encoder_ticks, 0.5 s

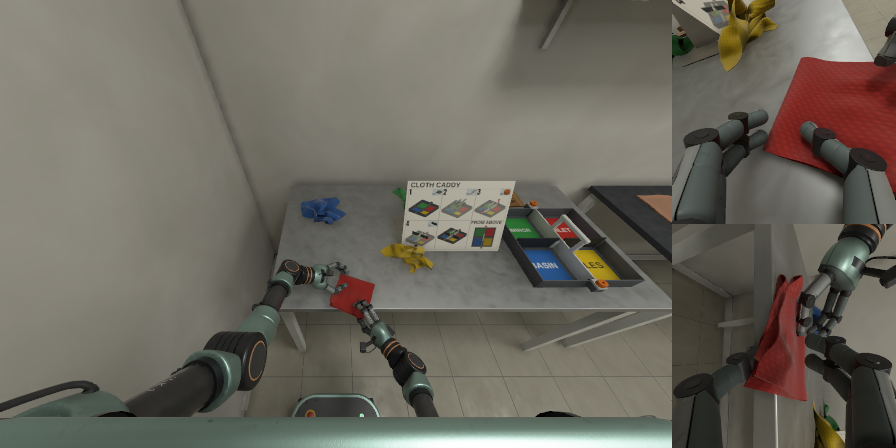R joints -18 -4 72 113 -35 -123, 423 -80 813, 81 53 -27, 31 1 95, 42, tips 0 -31 145, 12 29 146, -12 29 147. L joints 22 -8 42 56 -58 -37, 542 -30 824, 23 -80 -56, -93 0 -37, 32, tips 0 25 146, 12 -24 147, -12 -24 147. Torso joints 851. Base. Head 0 49. Camera 130 0 1610, 66 0 -75, 0 -100 0
1839,1997,2867,3334,1652,648,42,0,-31,145,12,29,146,-12,29,147,2300,1956,2528,2682,1384,1623,32,0,25,146,12,-24,147,-12,-24,147,851,0,0,2048,2048,2601

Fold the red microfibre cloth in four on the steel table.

1834,1996,2879,3325,1654,657,36,0,-28,145,12,27,146,-12,26,147,2301,1956,2524,2684,1387,1617,35,0,29,146,12,-24,147,-12,-24,147,850,0,0,2048,2048,2602
